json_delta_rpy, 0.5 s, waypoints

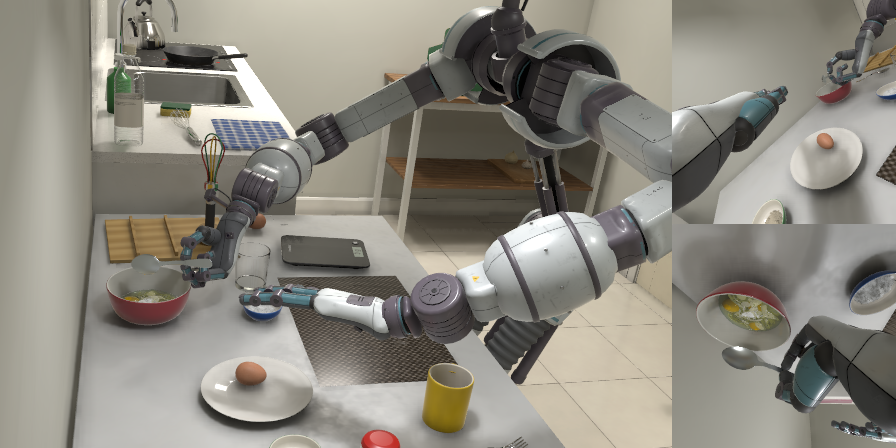R 805 224 140, 70 71 9, -15 27 -95, 0, tips 24 44 133, 28 67 135, 9 55 81. L 614 552 140, 43 -20 -88, -80 37 -48, 35, tips 73 -128 92, 38 -177 119, 6 -190 125. Base. Camera 853 1611 808, -23 -90 -37, -97 20 11

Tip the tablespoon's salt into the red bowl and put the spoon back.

{"right": {"position": {"x": 0.2, "y": -0.1, "z": 0.1}, "rotation": {"roll": 0.0, "pitch": -0.1, "yaw": 0.0}, "thumb": {"thumb_x": 0.4, "thumb_y": 3.7, "thumb_z": -1.8}, "index": {"index_x": 0.7, "index_y": -3.9, "index_z": -2.0}, "middle": {"middle_x": 0.0, "middle_y": 0.0, "middle_z": 0.4}}, "left": {"position": {"x": 0.0, "y": 0.0, "z": 0.1}, "thumb": {"thumb_x": 0.2, "thumb_y": 0.1, "thumb_z": 0.1}, "index": {"index_x": -0.1, "index_y": 0.8, "index_z": 0.5}, "middle": {"middle_x": -0.2, "middle_y": 0.6, "middle_z": 0.4}}, "base": {"forward": -0.1, "left": 0.2, "turn_left": 0.0}}
